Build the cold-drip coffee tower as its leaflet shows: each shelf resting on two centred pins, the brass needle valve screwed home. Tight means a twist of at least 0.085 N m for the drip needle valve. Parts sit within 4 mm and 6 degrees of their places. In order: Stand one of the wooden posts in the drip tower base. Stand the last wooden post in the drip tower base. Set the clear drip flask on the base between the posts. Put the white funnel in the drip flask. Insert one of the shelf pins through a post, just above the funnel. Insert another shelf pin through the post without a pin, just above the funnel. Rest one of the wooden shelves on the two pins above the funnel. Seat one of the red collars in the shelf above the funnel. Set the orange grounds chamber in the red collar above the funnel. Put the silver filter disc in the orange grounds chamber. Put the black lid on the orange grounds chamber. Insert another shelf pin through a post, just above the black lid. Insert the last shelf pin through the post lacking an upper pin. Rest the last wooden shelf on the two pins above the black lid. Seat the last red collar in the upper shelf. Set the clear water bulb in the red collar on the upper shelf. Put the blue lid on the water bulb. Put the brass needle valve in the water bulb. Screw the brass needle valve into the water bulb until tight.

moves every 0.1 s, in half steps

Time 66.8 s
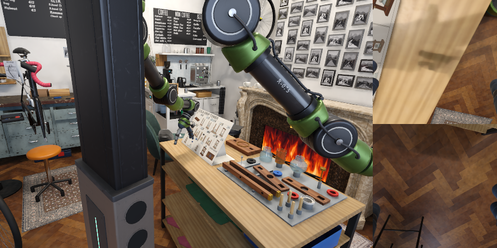C518 R654631365500600500571500571126t500425646i512574647m488574647e586542382 L496630582500600500429500429126t500575645i512426647m488426647e471545522

R496498500 L497498499
R500490494499504496500 L502492510501498497500
R503476486498510490500t500501500i500499500m500499500 L507482529503492492500
R506470478496520484500t500509500i500491500m500491500 L513478544507484484500
R505472474496528478500t500512500i500488500m500488500 L515476550508476477500
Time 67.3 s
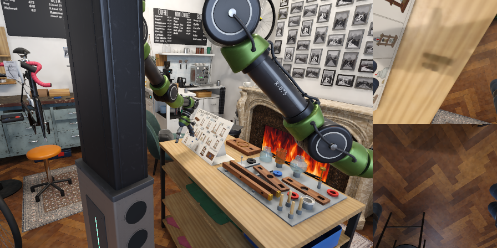C518 R656627362506600498576497565121t500430646i512568647m488568647e583545381 L498628587505600503434505425126t500575645i512426647m488426647e471542525

R503478475494534474500t500511500i500489500m500489500 L517480543510472472500
R502482478493536471500t500510499i500490499m500490499 L517480538512468470500
R501484480491538471500t500511500i500489500m500489500 L518482529512466470500
R500488483492538473500t500511500i500489500m500489500 L518480525512464471500
R498488484492538475500t500512500i500488500m500488500 L522478517510464472500
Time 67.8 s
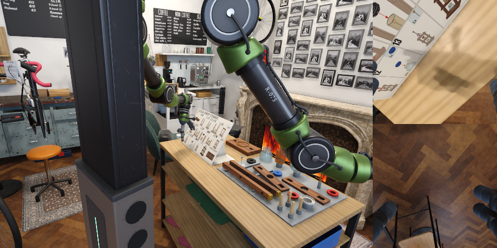C518 R657624358525596488589483543087t500447646i512551647m488551647e575553380 L503624595524596515457524413126t500575645i512426647m488426647e466545525

R499490486492538475500t500511500i500489500m500489500 L524476516510462472500
R499488486490540476500t500511500i500489500m500489500 L526472511509462473500
R499488486491540478500t500511500i500488500m500488500 L526470507507462476500
R498488484491540478500t500512500i500488500m500488500 L529466502506462476500
R498488484494542479500t500512500i500488500m500488500 L528464495506460476500
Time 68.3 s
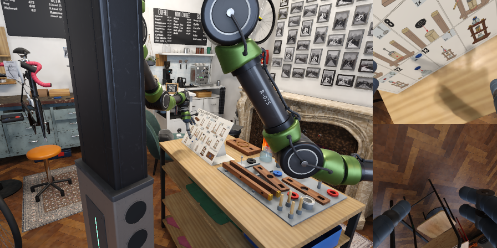C518 R657622354535590473593468516053t500464646i512534647m488534647e569556381 L510617597535589529489535407126t500575645i512426647m488426647e462551518

R496488484494542479500t500512500i500488500m500488500 L529462491504460477500
R496486484493542481500t500506499i500495499m500495499 L529460486501460476500
R496488484493542481500t500504500i500497500m500497500 L528458484497460477500
R495488487493544483500t500506499i500496499m500496499 L529458480496458478500
R495486487495544483500t500512497i500491498m500491498 L530456477494458479500
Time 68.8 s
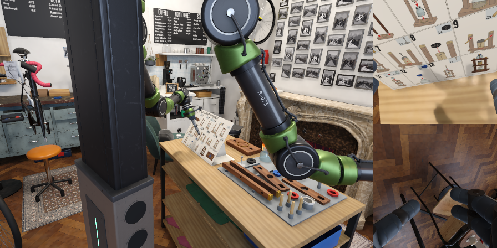C518 R657619351536583457589456488033t500475645i512525646m488525646e567558381 L517608595537583540524533409126t500575645i512426647m488426647e459558509

R495486487496544484500t500504499i500497499m500497499 L528454474491460478500
R492484486497544486500t500497501i500501501m500501501 L527450470487462477500
R492484486497546488500 L528450467484464476500
R490484487497546488500 L527450466482466475500
R490484487497546488500i500501500m500501500 L527448466479468474500
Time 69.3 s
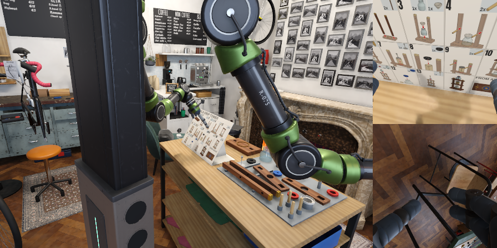C518 R656616347527578444575447461032t500475646i512524647m488524647e568557381 L523598588539582542554517417126t500575645i512426647m488426647e457562502

R490484487498546490500 L526448462476472473500
R491482488500546489500 L524448463474478472500
R491482488501546491500 L521450461472482468500
R489484487501546491500 L521450461473486465500
R489482487503546492500 L519452462474490463500
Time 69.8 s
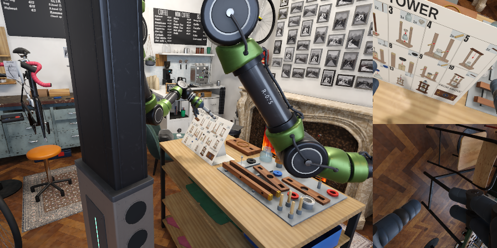C518 R654613345511577437553442439033t500475646i512524647m488524647e571555380 L530587580552579534567488426126t500575645i512426647m488426647e455564497

R487482488503546492500 L518452463476494460500
R487480490505546491500 L516456464476496460500
R486482491506546493500 L515456468479500457500
R487482488508546493500 L515456466480502456500
R487482488509546494500 L516452464485504457500
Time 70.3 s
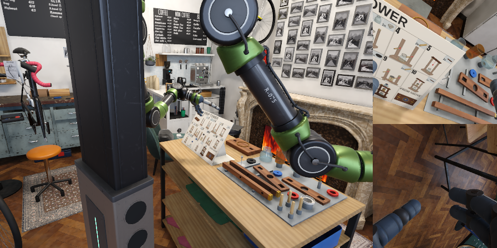C518 R651609342493579439525443422033t500475646i512524647m488524647e574553377 L534577572573564522559456432126t500575645i512426647m488426647e452566493

R485480489509546494500 L519448462488504464500
R485480489510546494500 L523446465493504472500
R485480489510546494500 L519456473495504483500
R486480491513544495500 L509474486
R485480489513544495500
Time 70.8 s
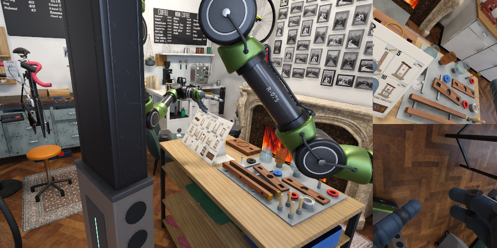C518 R648605340477584451494449414033t500475646i512524647m488524647e575551373 L539568566583553518549444433126t500575645i512426647m488426647e451567490

R483480490513544495500 L497496499
R481480490515544494500
R481480490516544496500
R481480490517544495500
R483480490517544495500
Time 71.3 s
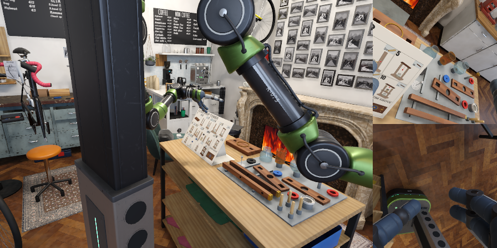C518 R645602339467590471464460416033t500475646i512524647m488524647e575551368 L539567566583552518549444433126t500575645i512426647m488426647e451567490

R480482488517544495500
R480480488519544494500
R478480489519542494500
R478480489519542494500
R478480489519542494500
